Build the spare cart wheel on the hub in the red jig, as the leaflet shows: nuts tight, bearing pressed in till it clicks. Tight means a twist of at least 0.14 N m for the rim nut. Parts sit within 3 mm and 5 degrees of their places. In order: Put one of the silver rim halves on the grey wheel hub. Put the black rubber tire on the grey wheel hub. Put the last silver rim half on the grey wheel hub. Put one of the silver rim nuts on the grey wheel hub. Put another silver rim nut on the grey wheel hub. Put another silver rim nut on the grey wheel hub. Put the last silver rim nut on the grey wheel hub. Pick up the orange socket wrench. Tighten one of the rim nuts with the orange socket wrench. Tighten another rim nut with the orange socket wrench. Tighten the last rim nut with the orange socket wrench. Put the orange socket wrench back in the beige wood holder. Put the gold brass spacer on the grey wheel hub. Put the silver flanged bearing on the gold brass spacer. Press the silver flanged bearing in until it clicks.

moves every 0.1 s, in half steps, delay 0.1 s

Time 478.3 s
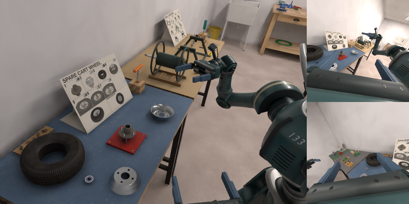C534 R541603453411507454455513588110e614663510 L539613340491507599599490509110e596664282

hold
R502504500502500498500 L502502500496500498500
R504508502503500494500 L504508500491498493500
R508516503509502487500 L510514499480494486500
R512522503512502481500 L516522496470492479500
R518534502517502472500 L521528494459488474500
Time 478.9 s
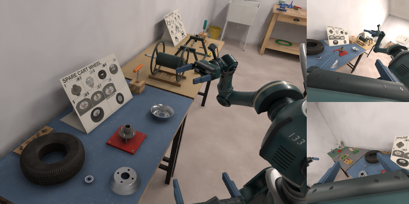C534 R542605453412515455457512589110e614661511 L540615340489517598598484513110e597661280

R522544504522504464500 L525536491451482469500
R527550507526504457500 L527538491449476469500
R531554509527506453500 L527538489447470469500
R533554511527506453500 L527538487447468471500
R533554513529506453500 L527536485447464475500
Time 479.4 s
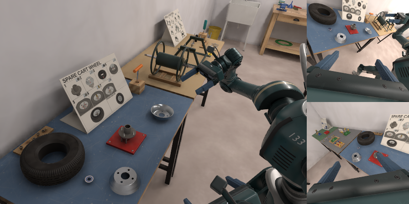C534 R549617455422553466464507593110e616644520 L547624337482561577586471543110e603646268

R535554512529506453500 L526534483450462479500
R535554512531506453500e453462489 L528534481450458481500
R535550510530506455500e459460488 L528532481450456485500e482456500
R533544511528506459500e467460489 L528530483453456491500e486444499
R531538511524506463500e473466491 L526526483457458494500e486448501
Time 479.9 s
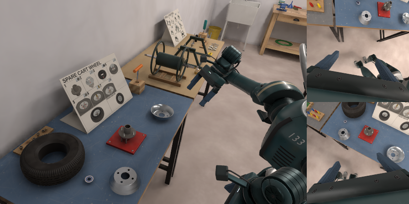C534 R558631458450586489471496596110e607632519 L554633333474591532559488580110e601633266

R527532509521506470500e477474490 L523522486462462498500e481454506
R519524506516504478500e485480493 L517516488470472501500e481468506
R513516505511502485500e494482499 L511510493480482502500e487478507
R506508503505502491500e500484500 L508506495490488501500e490488503
Re500496500
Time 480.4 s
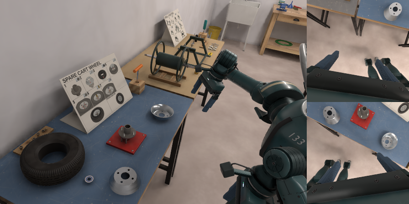C534 R563637460470595504473487595110e602625518 L559637329470595499535512593110e597622267

R500502500
hold
hold
B503499497
B512497491
B524494482
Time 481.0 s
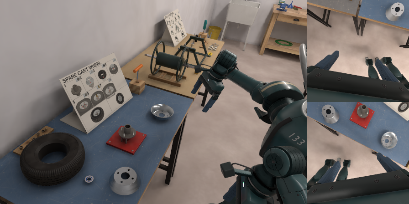C534 R563637460470595504473487596110e603624518 L559637330469595498534513593110e596622268

B537490473
B547487464
B555484458
B560483454
R500500500 B563482451
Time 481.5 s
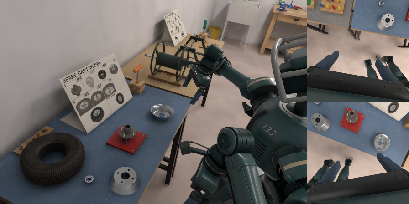C534 R552637475471595507483487598110e597624529 L533637346469595501543513589110e564622280

B564481450
B563481451
L500500502 B559483455
B551486461
B543488467
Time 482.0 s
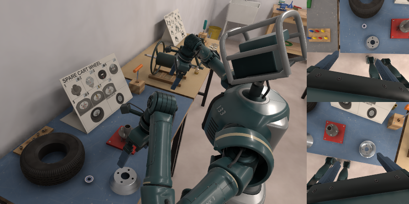C534 R535638503472595512501488599110e590624548 L495637379470595506558513580110e514622309

B532491475
B521494483
hold
hold
hold
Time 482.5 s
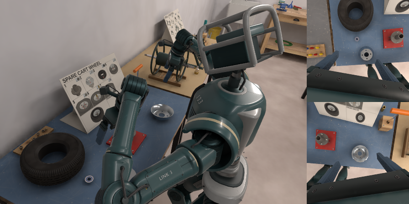C534 R530638517474595514509488599110e588624557 L479638397471595509565513575110e493622326

R500504500 L500504500 B501500499
R498520502e500518500 L498520502e500518500
R498536500e498536500 L498536502e498536500
R500546498e498548500 L500546500e498546500
R500548500e502546500 L500548498e502546498
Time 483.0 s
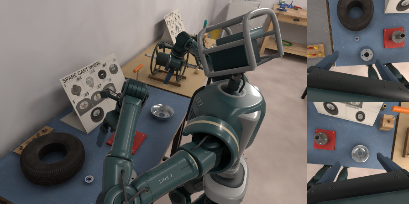C534 R530642517474595514509487599110e588628557 L480642397471595509565513575110e493625325

R500546502e502546500 L500546500e500546500
R500530500e498534500 L500530500e496536502
Re496516500
hold
hold
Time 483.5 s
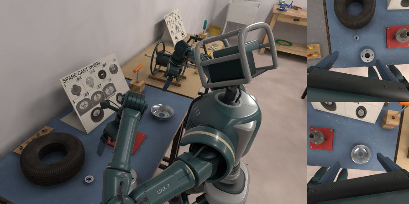C534 R530650517473595514509487599110e588637557 L480651397471595509565513575110e492635326

hold
hold
R497504506 L504512502500500498500e504494496
R491510515500502500500 L509524505499498494500e503496494
R483516526500504500500e521494504 L513540511497498490500e503492494
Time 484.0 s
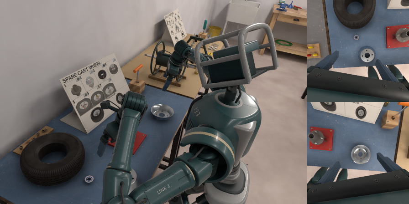C534 R530651518473595515509487599110e588637557 L480652397472596509565512575110e493635325

R474522537502506502500e526490503 L518558514497496486481e504496496
R465528552502508502500e528488503 L522576518496496484500e498508502
R458534561502508502500e520496500 L528590519496494480460
R454536565502510504500e512504499 L530596521496494478467
R454536565502510504500 L528594521496494478460
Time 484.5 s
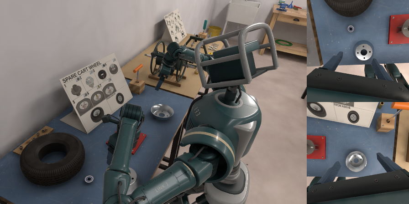C534 R522658530474595517515486598110e593636557 L486670401485599504563506578083e493636326

R462532556500508502500 L526582519496496482460
R468526543500506502500 L522568516496496484460
R477516531 L515546512497498490460
R486510520502504502500 L511530507497498494460
R493506509 L504514504500500496466
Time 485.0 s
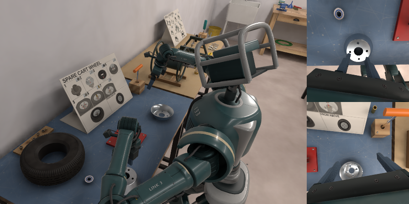C534 R513664542473594519521486597110e593638557 L491688405499600500561501579038e490645330

L500504500500500498500
hold
hold
hold
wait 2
L500506500
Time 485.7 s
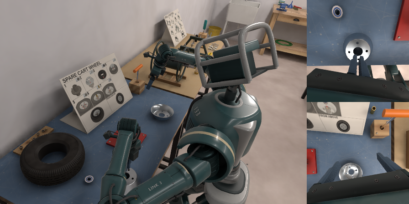C534 R513665542473594520522486596110e593638557 L491689405500600500560500580007e490645331

L500512502500498500500
L500522502
L500528500500498502500
L500536500
L500538500
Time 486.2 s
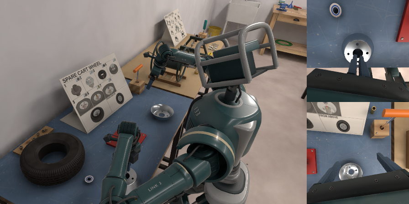C534 R513665542473594520522486596110e593638557 L491694405499600500559501580007e490647330

L498534500
L500528500
L500518500
L500510500
L500504500
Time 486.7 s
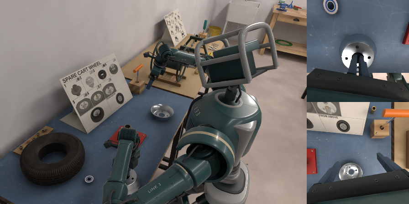C534 R513665542473594520522486596110e593638557 L491701406499600500559501580007e491650330

hold
hold
L500500500500500500525
L500498500
hold
L500500500
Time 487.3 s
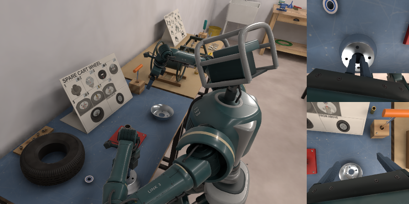C534 R513665542473594520522486596110e593638557 L491702406499600500559501580014e491650330

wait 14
L500494500
L500486500
L500472502
L498462504
L491454513
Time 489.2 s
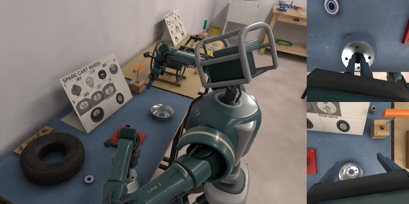C534 R513665542473594520522486596110e593638557 L491699405499600499559501580015e491649330

L482452524
L472452543500502500500
L466456558
L457460571500502500500
L452462579500504500500e462474578
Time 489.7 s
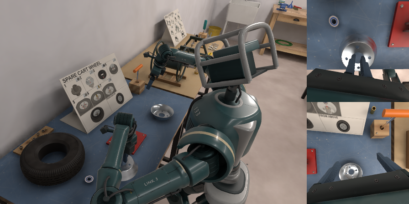C534 R513665542473594520522486596110e593638557 L486688414499600499560501580015e485647340

L450464582e466460580
L450464582502504500500e474466575
L457470571e481470570
L464474560502502502500e487466554
L474480543500502502500e492470541
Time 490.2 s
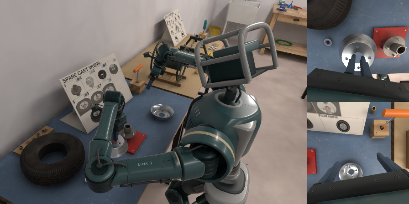C534 R513665542473594520522486596110e593639557 L474679434500600499562501578015e477640360

L485486526e496482522
L493494511
hold
hold
L500498500
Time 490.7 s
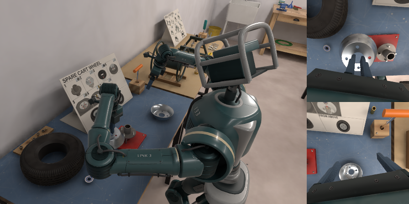C534 R513665542473594520522486596110e593638557 L470676440499600499563501578015e476635366

hold
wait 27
L505496508
L512496519
L524496536
L533498549
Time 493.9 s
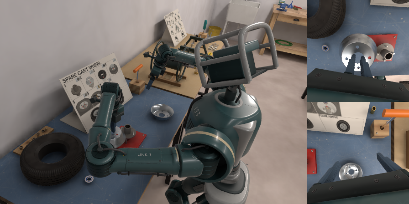C534 R513665542473594520522486596110e593638557 L472676443499600499563501578016e476635368

L545498564
L550496571502500502500
L550498573
L545504566
L536514553
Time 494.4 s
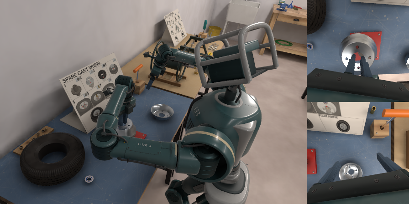C534 R513665542473594520522486596110e593638557 L483676460498600500563501578016e476635383

L526522538
L512528521
L505530508
L502524502
L500514500
